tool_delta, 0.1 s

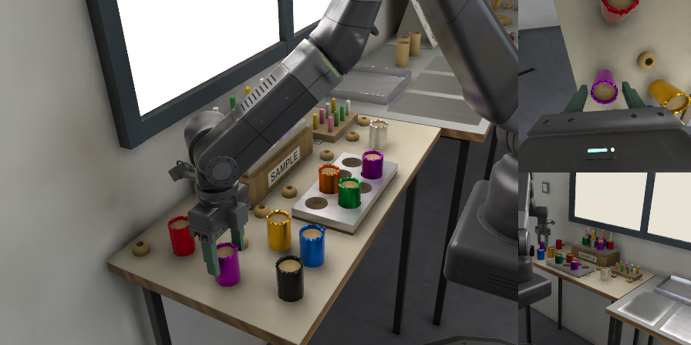R -95 552 668, 0 100 0, 52 0 85, 64. Base. Camera 607, -3 50 86, 100 7 0

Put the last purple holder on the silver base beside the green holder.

R500500500500500500476 B500500500
